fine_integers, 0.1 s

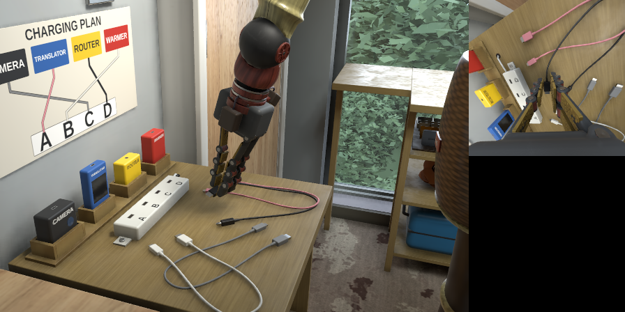R 611 257 60, 27 -5 -96, -89 36 -28, 15. Base. Camera 378 1036 457, 24 -89 -39, -96 -26 1
61125,25680,5958,-16477,24195,-2978,1492,0,0,0

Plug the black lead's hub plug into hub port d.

61938,25500,7430,-19241,21390,-4611,0,13,-1,3
